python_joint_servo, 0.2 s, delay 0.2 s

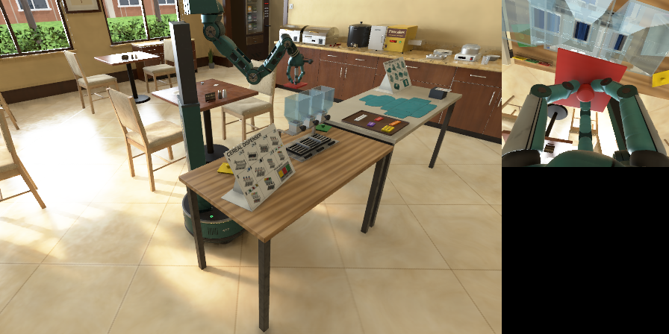R joints 35 39 106 28 -109 155, 503 -230 1155, 4 -1 -100, -99 -14 -3, 21, tips 0 -19 152, 16 9 152, -16 9 152. Torso joints 798. Base. Camera -320 -1831 1613, 27 82 -51, 95 -32 -2
arm.servo_j([0.606, 0.676, 1.857, 0.495, -1.904, 2.704])
arm.gripper.move(0.021)
arm.move_thumb(0.000, -0.019, 0.152)
arm.move_index(0.016, 0.009, 0.152)
arm.move_middle(-0.016, 0.009, 0.152)
torso.move(0.798)
base.move(0.000, 0.000, 0.000)

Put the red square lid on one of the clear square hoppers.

arm.servo_j([0.618, 0.896, 1.356, 0.465, -1.691, 2.566])
arm.gripper.move(0.006)
arm.move_thumb(0.000, 0.000, 0.142)
arm.move_index(-0.009, -0.005, 0.136)
arm.move_middle(0.009, -0.005, 0.136)
